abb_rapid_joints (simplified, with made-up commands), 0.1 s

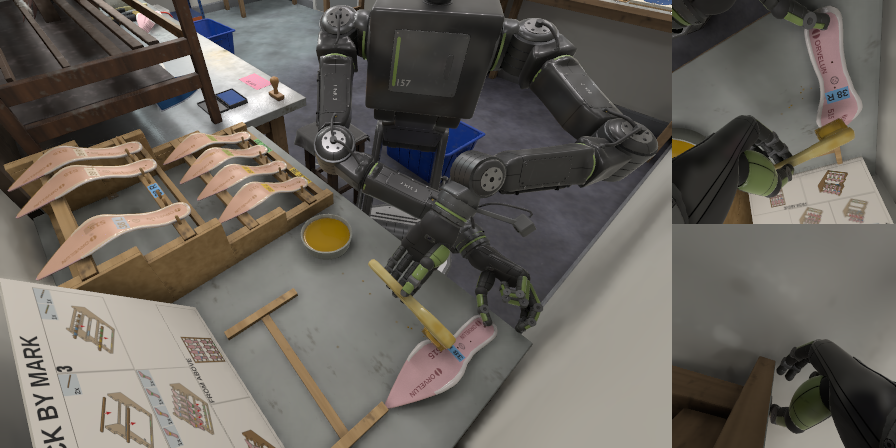R joints 62 -6 -92 66 -22 -36 20, 592 214 816, 95 2 -33, 3 99 13, 40, tips 13 20 124, 24 74 125, 6 74 125, -10 40 66, -22 39 59. L joints 77 29 -79 93 -126 57 50, 629 26 910, 89 -42 -16, 22 9 97, 3, tips 14 -41 122, 19 -58 126, 4 -61 125, -13 -60 120, -28 -64 109. Torso joints 330. Base. Camera 924 -16 1387, -65 -16 -75, -23 97 -1
T_ROB_R: MoveAbsJ [61.8,-5.6,-91.8,66.4,-22.3,-35.8,20.3], v10, fine, tool0;
T_ROB_R: g_MoveTo 39.8;
T_ROB_R: Set_thumb [13.2,19.6,124.3];
T_ROB_R: Set_index [23.7,74.3,125.4];
T_ROB_R: Set_middle [6.2,74.5,125.1];
T_ROB_R: Set_ring [-9.9,40.2,65.7];
T_ROB_R: Set_little [-21.6,39.0,59.3];
T_ROB_L: MoveAbsJ [76.7,28.8,-79.3,93.5,-125.6,56.6,49.7], v10, fine, tool0;
T_ROB_L: g_MoveTo 3.3;
T_ROB_L: Set_thumb [14.4,-41.1,122.2];
T_ROB_L: Set_index [19.3,-58.0,125.8];
T_ROB_L: Set_middle [3.6,-60.9,125.3];
T_ROB_L: Set_ring [-12.7,-60.2,119.7];
T_ROB_L: Set_little [-27.7,-64.3,109.5];
Set_torso [330.4];
Set_base [0.0,0.0,0.0];

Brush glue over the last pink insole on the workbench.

T_ROB_R: MoveAbsJ [61.3,-5.6,-91.6,65.9,-22.7,-35.3,21.0], v50, fine, tool0;
T_ROB_R: g_MoveTo 41.2;
T_ROB_R: Set_thumb [27.0,17.9,124.8];
T_ROB_R: Set_index [23.8,74.4,125.4];
T_ROB_R: Set_middle [6.2,74.6,125.1];
T_ROB_R: Set_ring [-9.9,40.2,65.6];
T_ROB_R: Set_little [-21.4,39.0,59.2];
T_ROB_L: MoveAbsJ [73.2,30.3,-79.9,96.3,-131.9,53.7,52.8], v150, fine, tool0;
T_ROB_L: g_MoveTo 0.0;
T_ROB_L: Set_thumb [17.9,-58.9,114.4];
T_ROB_L: Set_index [19.5,-42.8,119.9];
T_ROB_L: Set_middle [3.6,-60.8,125.2];
T_ROB_L: Set_ring [-12.4,-58.6,118.5];
T_ROB_L: Set_little [-27.8,-64.3,109.5];
